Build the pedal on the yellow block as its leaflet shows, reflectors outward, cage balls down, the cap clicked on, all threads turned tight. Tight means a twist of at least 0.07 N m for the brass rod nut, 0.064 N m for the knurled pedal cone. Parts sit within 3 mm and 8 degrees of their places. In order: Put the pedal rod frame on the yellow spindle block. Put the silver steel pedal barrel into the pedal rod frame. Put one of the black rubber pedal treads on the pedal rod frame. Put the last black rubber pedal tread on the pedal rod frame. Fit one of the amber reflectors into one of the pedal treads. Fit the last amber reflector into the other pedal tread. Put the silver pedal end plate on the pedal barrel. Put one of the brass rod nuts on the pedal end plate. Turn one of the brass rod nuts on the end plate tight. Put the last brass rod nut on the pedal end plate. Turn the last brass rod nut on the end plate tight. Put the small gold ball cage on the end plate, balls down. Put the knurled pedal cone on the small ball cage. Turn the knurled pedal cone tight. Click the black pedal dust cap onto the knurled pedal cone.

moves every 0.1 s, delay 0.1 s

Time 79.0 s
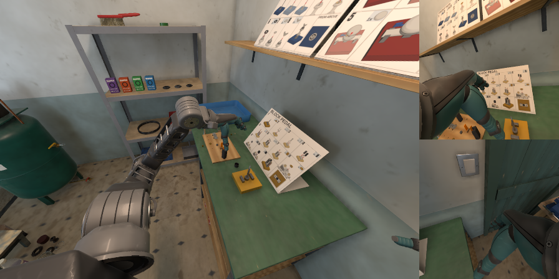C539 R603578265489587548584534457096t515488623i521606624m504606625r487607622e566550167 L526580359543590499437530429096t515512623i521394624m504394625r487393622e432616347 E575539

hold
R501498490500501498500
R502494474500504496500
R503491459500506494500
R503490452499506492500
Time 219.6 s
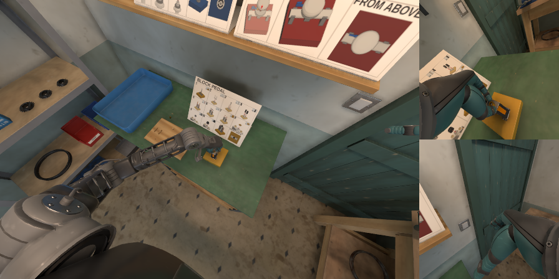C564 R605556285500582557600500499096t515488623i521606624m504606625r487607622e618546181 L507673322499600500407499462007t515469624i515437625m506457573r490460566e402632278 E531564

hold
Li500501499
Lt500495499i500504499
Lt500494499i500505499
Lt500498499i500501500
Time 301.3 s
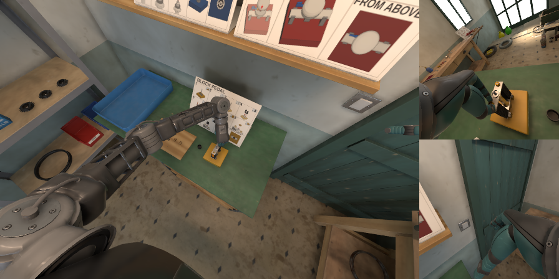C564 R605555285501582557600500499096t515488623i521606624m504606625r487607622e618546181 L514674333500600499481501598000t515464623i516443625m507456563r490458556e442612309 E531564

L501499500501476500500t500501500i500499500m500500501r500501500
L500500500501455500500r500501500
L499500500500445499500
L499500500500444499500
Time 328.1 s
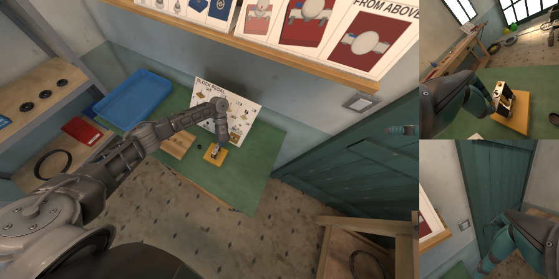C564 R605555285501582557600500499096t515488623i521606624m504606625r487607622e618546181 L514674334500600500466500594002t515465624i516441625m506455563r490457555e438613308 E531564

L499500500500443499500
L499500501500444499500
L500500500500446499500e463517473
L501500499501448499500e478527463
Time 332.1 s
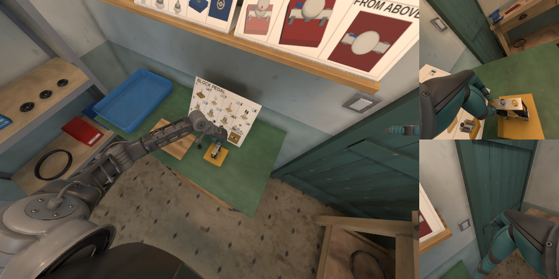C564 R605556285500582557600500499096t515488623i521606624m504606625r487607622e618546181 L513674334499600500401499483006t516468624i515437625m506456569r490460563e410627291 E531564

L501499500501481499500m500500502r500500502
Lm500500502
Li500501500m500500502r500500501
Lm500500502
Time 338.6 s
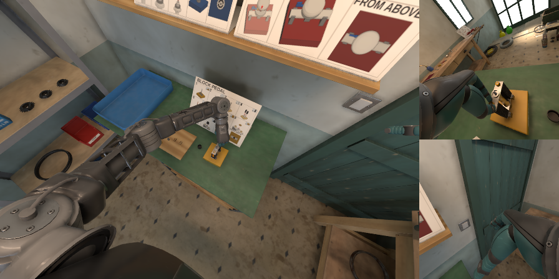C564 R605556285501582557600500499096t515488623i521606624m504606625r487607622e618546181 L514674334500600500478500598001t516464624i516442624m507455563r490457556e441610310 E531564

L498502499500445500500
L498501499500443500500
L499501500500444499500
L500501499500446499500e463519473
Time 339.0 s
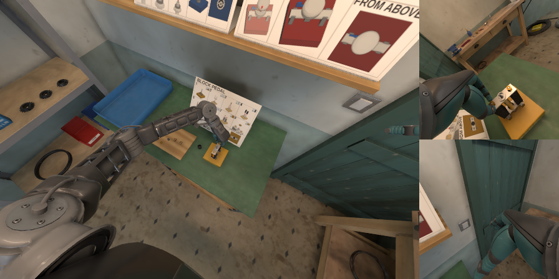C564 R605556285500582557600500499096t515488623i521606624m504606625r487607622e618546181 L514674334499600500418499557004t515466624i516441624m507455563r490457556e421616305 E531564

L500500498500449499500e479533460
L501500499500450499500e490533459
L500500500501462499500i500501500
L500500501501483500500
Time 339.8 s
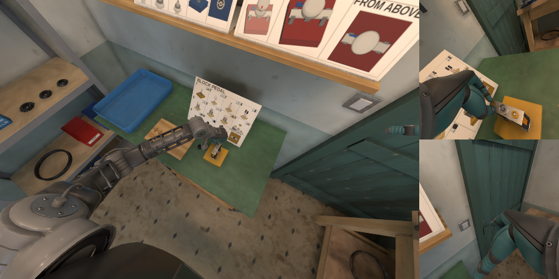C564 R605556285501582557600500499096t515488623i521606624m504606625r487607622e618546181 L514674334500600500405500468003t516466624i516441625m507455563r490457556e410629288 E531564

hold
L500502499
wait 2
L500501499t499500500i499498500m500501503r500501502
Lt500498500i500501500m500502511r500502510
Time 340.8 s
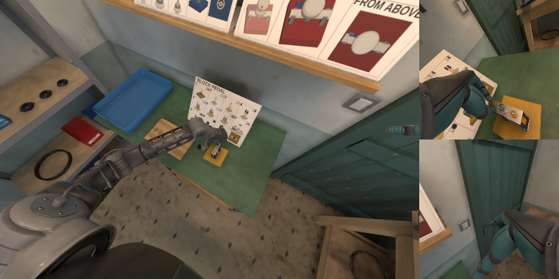C564 R605556285501582557600500499096t515488623i521606624m504606625r487607622e618546181 L514675334500600500405500469001t515465623i516442624m507456570r490459562e410629289 E531564

L500500501500540500500t501497499i500502499m500500497r500500497
L500500502500548500500t501496499i500502499m500500497
L501500501500551500500t500494499i500504499m500500497r500499497
L501500500499553500500t499494498i500506498m500500497
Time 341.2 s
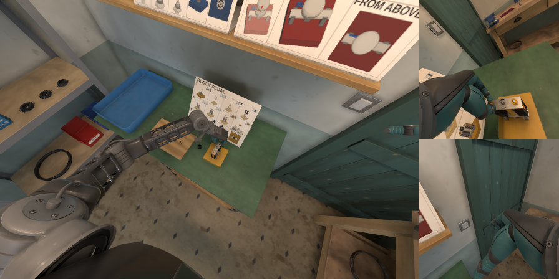C564 R605556285501582557600500499096t515488623i521606624m504606625r487607622e618546181 L514675334499600501401499517001t517465623i516442624m507456566r490459559e414623296 E531564

L501499500499556500500t499493498i501507498m500499498r500499498
L501499499499557500500t499492498m500499498r500499499
L501500499500557501500i501508498e554476519
L501499500500543501500
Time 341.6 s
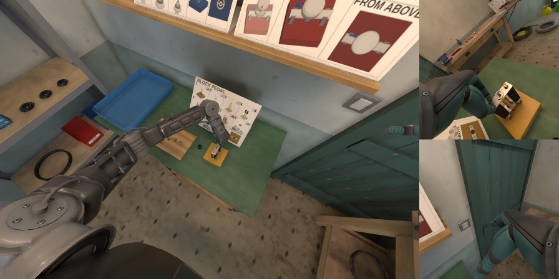C564 R605556285501582557600500499096t515488623i521606624m504606625r487607622e618546181 L514674333501600500454500589000t517464624i516443624m507455563r490457556e438614308 E531564

L501499500499520501500t498491497
Li501509497
hold
hold
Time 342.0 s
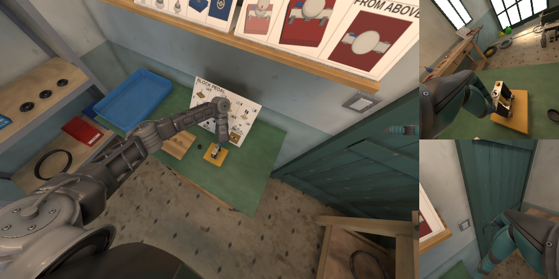C564 R605556285501582557600500499096t515488623i521606624m504606625r487607622e618546181 L514674334500600499481501598000t516464624i516442625m507455563r490457556e443611309 E531564

hold
Lt499493498i501506498
L500499499501495499500t500498500i500502500
L501500499501476499500t500501500i500499500
L500500500500455500500t500501500i500498500
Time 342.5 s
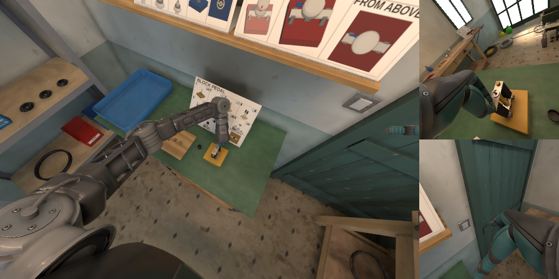C564 R605555285501582557600500499096t515488623i521606624m504606625r487607622e618546181 L514674333500600500478500598001t516465624i516442625m507455563r490457556e442612309 E531564

L499501500500445500500
L499501500500444499500
L499501500500445498500
L500500499500446498500e462517474
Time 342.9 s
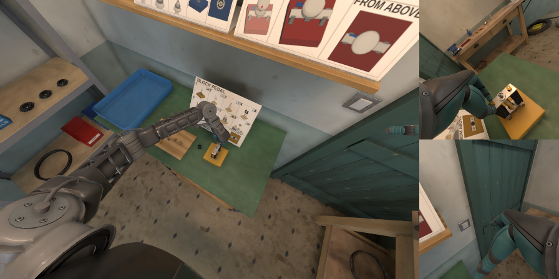C564 R605556285500582557600500499096t515488623i521606624m504606625r487607622e618546181 L515674334499600501418499557004t516467624i516440625m507455563r490457556e422619303 E531564

L500500499500448499500e478526464
L500500500500450499500e490527462
L500500500500463499500t501499499
L500500501501483500500
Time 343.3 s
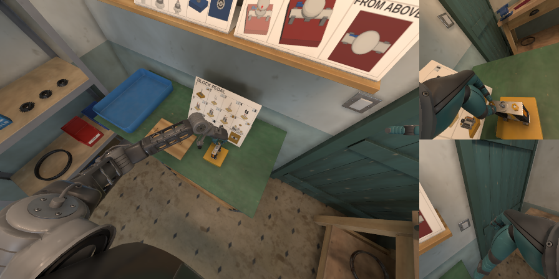C564 R605556285500582557600500499096t515488623i521606624m504606625r487607622e618546181 L514674334500600500403500475004t516467624i516440625m507455563r490457556e411630287 E531564

hold
Lt500499499
L500500499500500500500
Lt498500500m499501511r500503510
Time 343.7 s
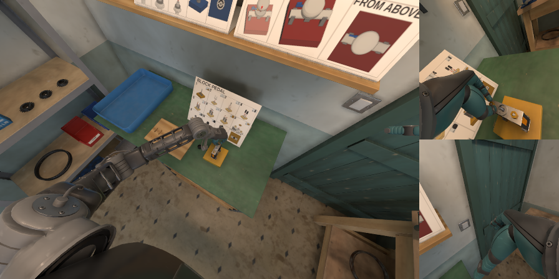C564 R605556285500582557600500499096t515488623i521606624m504606625r487607622e618546181 L514674334500600501405500467004t517467624i516440625m507455563r490457556e411630287 E531564

Lt499496500i500503499m499501510r500503509
L500501500500501500500t499492499i501508498m500500505r500501504
Lm500500497r500500497
L500500501500509500500t500494499i501505499m500500497r500500497
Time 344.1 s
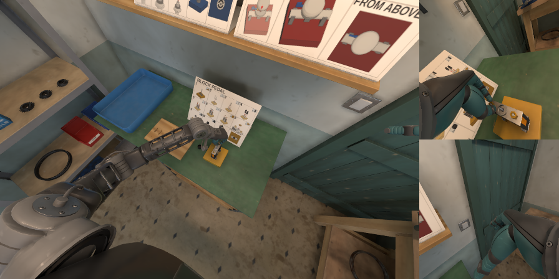C564 R605556285501582557600500499096t515488623i521606624m504606625r487607622e618546181 L514674334500600500405500468001t516465624i516442624m506456571r490460563e411630286 E531564

L500501501500528500500t500493498i501506498m500500497r500500497
L500501502500543500500t500492497i501506498m500500497r500500497
L500500502500550500500t500491497i501507498m500500497e522485526
L501500501500553500500t498491497m500500497r500499497
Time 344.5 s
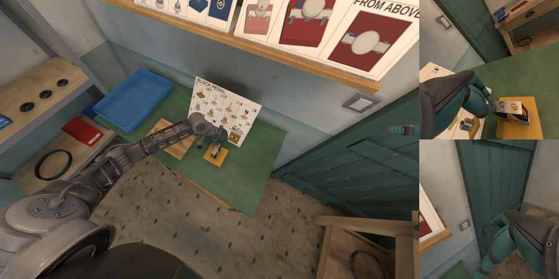C564 R605556285501582557600500499096t515488623i521606624m504606625r487607622e618546181 L514675334500600500401500513000t518464624i517444624m506456567r490460559e415625296 E531564

L502500501500556500500t498492497m500500497
L501500502500557500500m500499498
L502500501500558500500m500499498r500499499
L502499501500554501500
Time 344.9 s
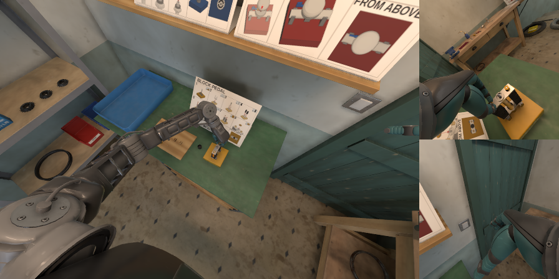C564 R605556285501582557600500499096t515488623i521606624m504606625r487607622e618546182 L514674333501600500443500582000t518464623i517444625m506456564r490459557e435617305 E531564

L502499501500534501500
hold
hold
Lt497491498i501509497r500499499
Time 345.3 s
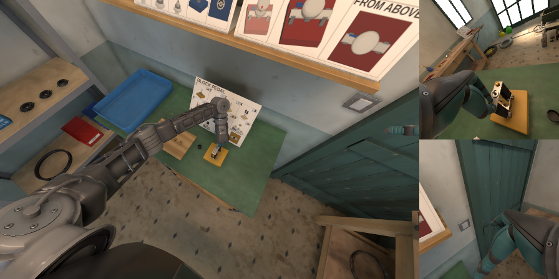C564 R605556285501582557600500499096t515488623i521606624m504606625r487607622e618546181 L514674333500600500480500598000t518464623i517443625m506455563r490458556e443614307 E531564

Lt498494499i501507498
Lt499498499i500502499r499500500
L504499501500496500500t500501499i500499500r500501501
L504500501500477500500t500502499i500498500
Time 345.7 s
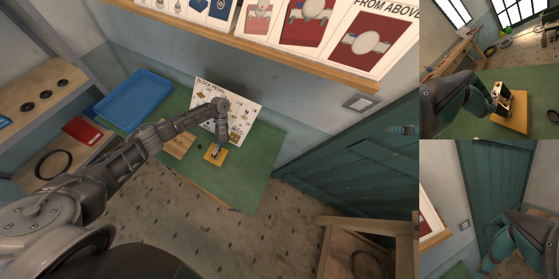C564 R605556285500582557600500499096t515488623i521606624m504606625r487607622e618546181 L514674333500600500480500598000t517464624i517443625m506455563r490457555e443613307 E531564

L503500500501456499500
L500501499501445499500
L499501499500443499500t500499500
L500500500500444499500
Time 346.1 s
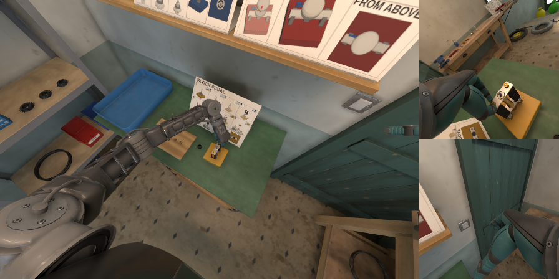C564 R605556285500582557600500499096t515488623i521606624m504606625r487607622e618546181 L515674334499600501425499566004t517467623i517441625m506455563r490458556e424622301 E531564

L500500500500445499500
L500500499500447498500t501498500
L500500499500450498500
L501499499500463498500t501497500
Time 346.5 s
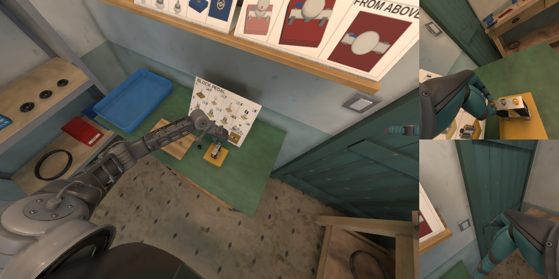C564 R605556285500582557600500499096t515488623i521606624m504606625r487607622e618546181 L515675334499600500400499491004t517467624i517441625m506455563r490458556e411628291 E531564

L501499500501483499500
Lt500498499
Lt500497499
L501500500500500500500t498499500i499499501m500501503r500501502
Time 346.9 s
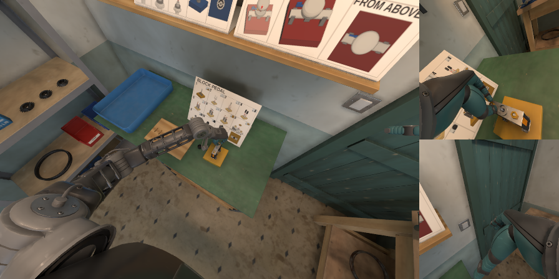C564 R605556285500582557600500499096t515488623i521606624m504606625r487607622e618546181 L514674334500600501405500468004t518467624i517441625m506455563r490458556e411629288 E531564

Lt497498500i499501500m500501511r500502509
L501500500t498494499i500506498m500501509r500501507
L500500500500501500500t499489497i501510496m500500502r500499501
Lt500490497m500500497r500500497
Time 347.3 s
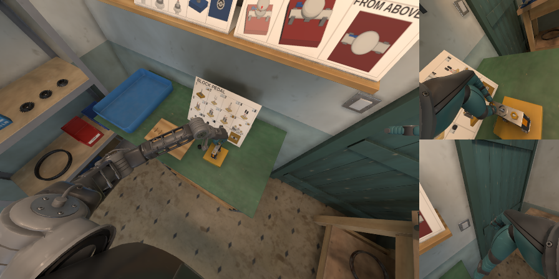C564 R605556285500582557600500499096t515488623i521606624m504606625r487607622e618546181 L515674334500600501405500468001t516466624i516444624m506457572r490460564e411629288 E531564

L500500500500514500500t500489497i501508498r500500497
L501500500500534500500m500500497r500500497
L501500501500546500500t501490497m500500497
L501500501500550500500m500500497r500499497
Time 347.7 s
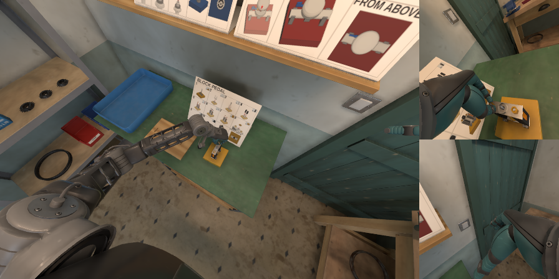C564 R605556285500582557600500499096t515488623i521606624m504606625r487607622e618546181 L515674334500600501400500492000t516466624i516444625m507457568r490459560e411626293 E531564

L501500500500552501500t500492498i501505498m500500497
L501500500499554501500t499493498r500499498
L501500500499556501500t498494498i501504498m500499498r500499499
L501500500499558501500i501505498e554477520
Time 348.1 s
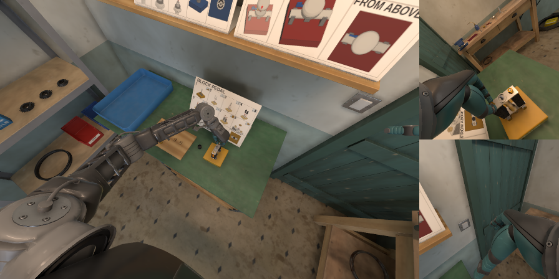C564 R605556285501582557600500499096t515488623i521606624m504606625r487607622e618546181 L515674334500600501430500571000t518465624i516444625m507456564r490458556e430618305 E531564

L501499500499551501500t498493498i501506498
L501499501500529501500t497491497i501508497
Li501510497
Lt497491497
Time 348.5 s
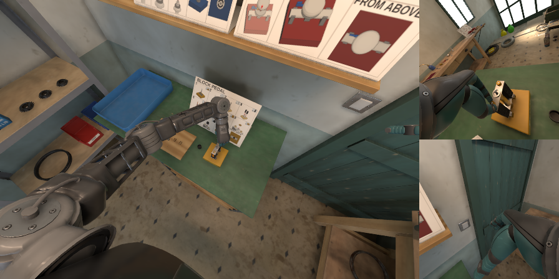C564 R605555285501582557600500499096t515488623i521606624m504606625r487607622e618546182 L515674334500600500480500598001t518465624i516443625m507455563r490457556e442612309 E531564

L501500500500500500500
hold
L500500500t498494499i501507498
Lt499499500i500501500
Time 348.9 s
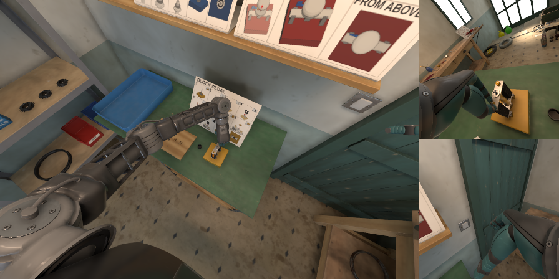C564 R605555285500582557600500499096t515488623i521606624m504606625r487607622e618546181 L515674334500600500481500598001t517465624i516443625m507455563r490457556e443611309 E531564

L499500500499493500500t500501500i500498500
L499501500499472500500t500502500i500498500
L499502500500453500500
L498502500500445500500e446516486
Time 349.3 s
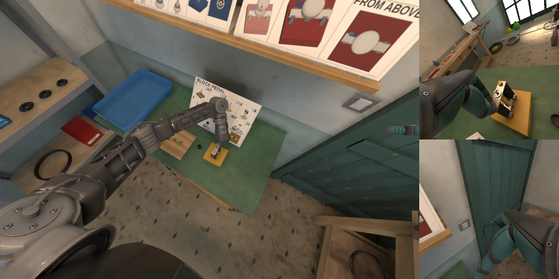C564 R605555285501582557600500499096t515488623i521606624m504606625r487607622e618546181 L515674334500600500454500589004t517467624i516441625m507455563r490457556e433616306 E531564

L499500500500443500500
L500500500500444499500
L500500499500446499500e466522469
L500500499500449499500e481530461
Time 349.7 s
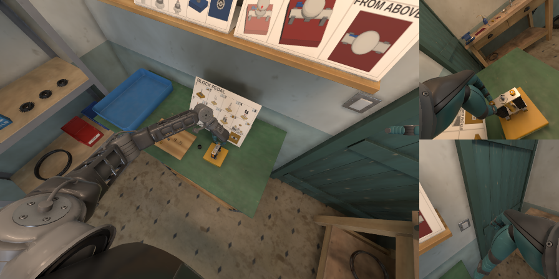C564 R605556285500582557600500499096t515488623i521606624m504606625r487607622e618546181 L515674334499600500406499535005t517468624i516440625m507455563r490457556e417620301 E531564

L501500499501451499500t499500500i499498500m500501503r500501503
L500500500501467499500m500501505r500501505
L500500500501487499500r500501505
L501500500500497500500t502498499i500499500
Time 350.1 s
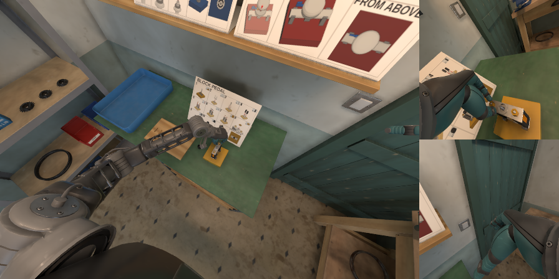C564 R605556285500582557600500499096t515488623i521606624m504606625r487607622e618546181 L514674334500600500405500469007t514470625i515439625m507457567r490459560e410629288 E531564

Lt502497499m500500502
Lt501497499i500503500m499500506r500501505
Lt500495499i500504499r500501504
Lt500492498i501508497m500500501r500500501
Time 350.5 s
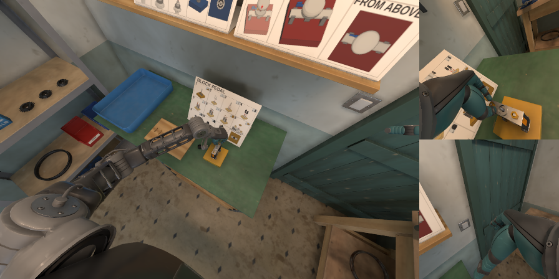C564 R605555285501582557600500499096t515488623i521606624m504606625r487607622e618546181 L514674334500600500405500468005t515468624i515439626m506457572r490460564e411630288 E531564

L500501500500501500500t501489497i502509496m500500497r500500497
L500500500500503500500t501492498i501506498
L500500500500518500500t501492498m500500497r500500497
L500501500500537500500m500500497r500500497e508487520
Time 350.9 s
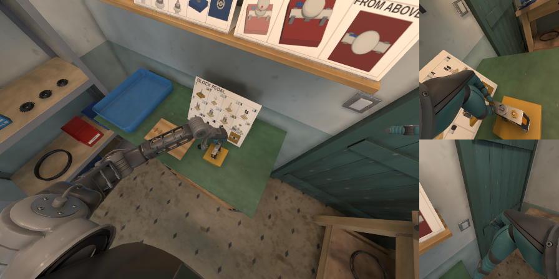C564 R605556285501582557600500499096t515488623i521606624m504606625r487607622e618546182 L514674334500600500404500473001t515465624i516443624m506457570r490460562e411628290 E531564

L500500501500548500500t501492498i501506498m500500497
L501500499500552500500i501507498m500500497r500499497
L502500500500554500500t498492498i501508498m500500497
L502500499499556500500m500500497r500499497
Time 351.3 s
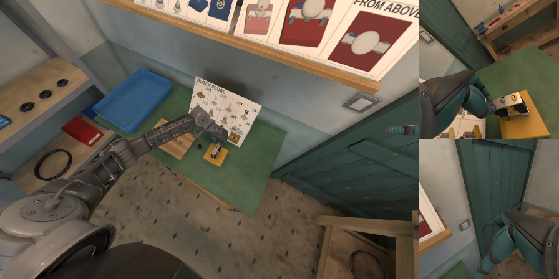C564 R605556285501582557600500499096t515488623i521606624m504606625r487607622e618546181 L514674334500600500410500543000t518464624i516443624m506456566r490459559e422622300 E531564

L501500499499557500500t497492497
L500500500500557501500m500499498r500499498
L500499500500545501500
L501499500500522501500
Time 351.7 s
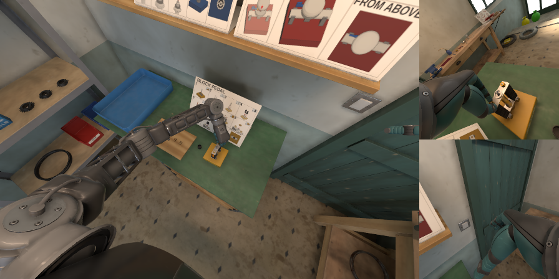C564 R605556285501582557600500499096t515488623i521606624m504606625r487607622e618546181 L514674334501600500462501593000t519464624i516442625m506456564r490458556e438615307 E531564

Lt495493498i502509497
hold
L502499500500500500500
Lt497496499i500504499
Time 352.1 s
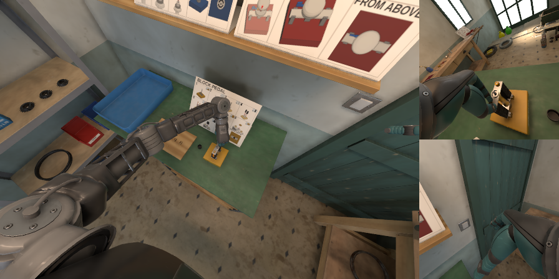C564 R605556285500582557600500499096t515488623i521606624m504606625r487607622e618546181 L514674333500600499481501598000t519464624i517443625m506455563r490457556e443613308 E531564

L503500500t500499500i499500500
L503500500501487500500t500502500i499498500
L503500500501465500500
L501501500500449500500
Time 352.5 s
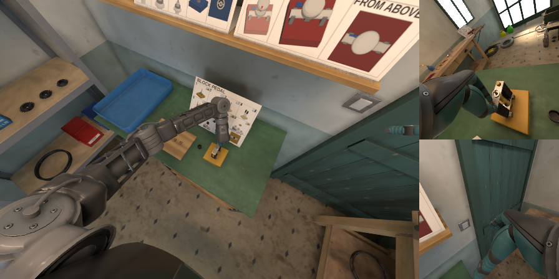C564 R605555285501582557600500499096t515488623i521606624m504606625r487607622e618546181 L515674334500600500467500594003t519466624i516441625m506455563r490457556e437616306 E531564

L499501500500443500500
L499501500500443499500
L499501500500445499500t500498499
L500500499500447499500
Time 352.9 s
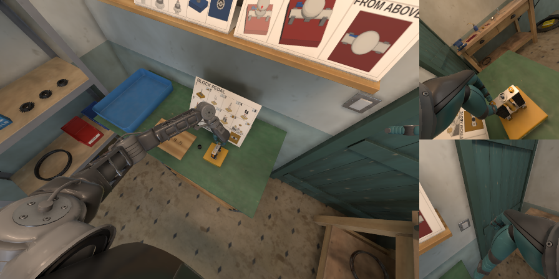C564 R605556285500582557600500499096t515488623i521606624m504606625r487607622e618546181 L515674334499600500412499548004t518467624i516441625m506455563r490457556e422622300 E531564

L501499499500448499500t501498499
L501499499500454499500
L501499500501473499500
hold
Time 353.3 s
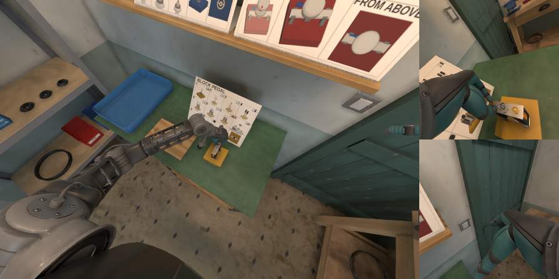C564 R605556285500582557600500499096t515488623i521606624m504606625r487607622e618546181 L515674334500600499404499471003t519467623i516441625m506455563r490457556e411628289 E531564

L501500501
hold
L501500499500502500500i500499500
L500500500500513500500
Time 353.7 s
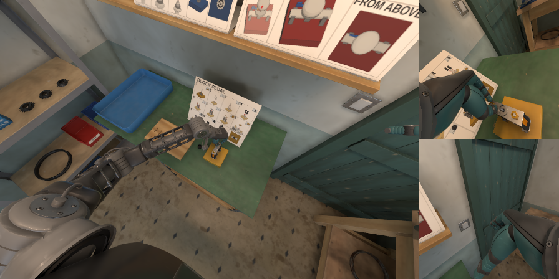C564 R605556285500582557600500499096t515488623i521606624m504606625r487607622e618546181 L515674334500600500405500468004t519467623i516441625m506455563r490457556e411629289 E531564

L500501500500525500500
L500500501500529500500
L499500500500530500500t499498500
L500500500500530500500
